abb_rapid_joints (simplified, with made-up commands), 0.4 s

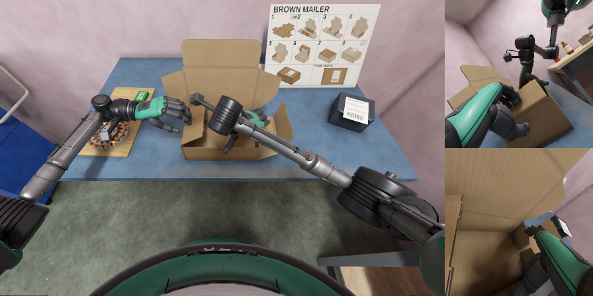R joints 42 19 -60 108 3 -114 92, 449 -60 886, 2 -1 -100, 78 -63 2, 96, tips 15 -37 105, 21 130 107, 4 130 108, -13 131 104, -30 124 84. L joints 30 36 -26 75 125 -78 -90, 475 128 911, 1 -71 -70, -2 70 -71, 46, tips 15 -16 124, 21 -77 125, 4 -78 125, -12 -78 122, -28 -80 109. Torso joints 292. Base. Head 0 52. Camera 106 0 1335, 56 0 -83, 0 -100 0
T_ROB_R: MoveAbsJ [42.1,19.2,-60.4,108.5,3.4,-114.3,92.1], v10, fine, tool0;
T_ROB_R: g_MoveTo 96.0;
T_ROB_R: Set_thumb [15.3,-36.6,105.2];
T_ROB_R: Set_index [20.6,129.8,107.4];
T_ROB_R: Set_middle [4.3,130.3,107.9];
T_ROB_R: Set_ring [-12.7,130.6,104.3];
T_ROB_R: Set_little [-30.4,124.2,84.5];
T_ROB_L: MoveAbsJ [30.2,36.1,-25.9,75.1,124.6,-77.9,-89.9], v10, fine, tool0;
T_ROB_L: g_MoveTo 46.3;
T_ROB_L: Set_thumb [15.0,-16.0,124.1];
T_ROB_L: Set_index [20.9,-77.1,125.3];
T_ROB_L: Set_middle [4.4,-77.6,125.0];
T_ROB_L: Set_ring [-12.1,-78.0,121.8];
T_ROB_L: Set_little [-27.6,-80.0,109.3];
Set_torso [292.2];
Set_base [0.0,0.0,0.0];
Set_head [0.0,51.9];

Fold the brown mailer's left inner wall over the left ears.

T_ROB_R: MoveAbsJ [42.0,19.2,-60.2,107.8,3.8,-114.0,92.1], v10, fine, tool0;
T_ROB_R: Set_thumb [15.3,-36.0,105.0];
T_ROB_R: Set_index [19.8,124.8,110.8];
T_ROB_R: Set_middle [4.4,130.2,108.8];
T_ROB_R: Set_ring [-12.6,131.3,104.8];
T_ROB_R: Set_little [-30.2,125.1,83.1];
T_ROB_L: MoveAbsJ [38.4,40.8,-37.2,86.7,108.2,-69.9,-72.4], v150, fine, tool0;
T_ROB_L: g_MoveTo 46.6;
T_ROB_L: Set_thumb [15.1,-16.1,124.1];
T_ROB_L: Set_index [20.9,-77.3,125.3];
T_ROB_L: Set_middle [4.4,-77.7,125.0];
T_ROB_L: Set_ring [-12.1,-78.1,121.8];
T_ROB_L: Set_little [-27.6,-80.2,109.3];
